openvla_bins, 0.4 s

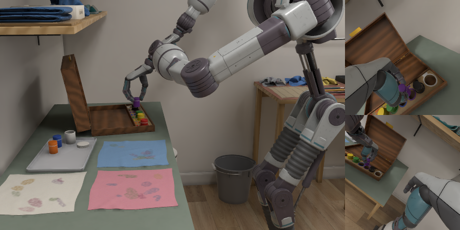R -33 -285 2147, 1 96 29, -98 6 -18, 62, tips 21 2 153, 21 114 155, 8 55 93. L -176 -87 1875, 1 96 28, 99 -5 14, 23, tips 21 -36 153, 30 -79 155, 5 -79 155. Base. Camera 553, 0 -96 -29

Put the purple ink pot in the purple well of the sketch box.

128 128 128 128 128 128 133 128 128 128 128 128 128 128 128 128 128 140 132 128 128 128 16 127 129 129 128 128 128 128 128 128 128 128 128
